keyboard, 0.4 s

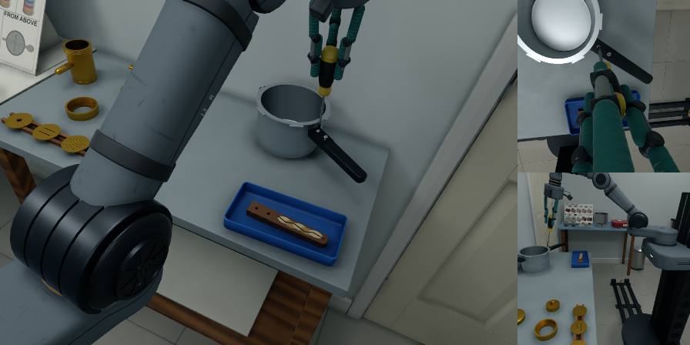R 158 329 627, 12 98 17, 94 -17 29, 32. Base. Camera 592, 7 69 72, 99 -10 0

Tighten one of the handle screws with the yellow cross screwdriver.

> r1 s1 k6 q46 l9 x32
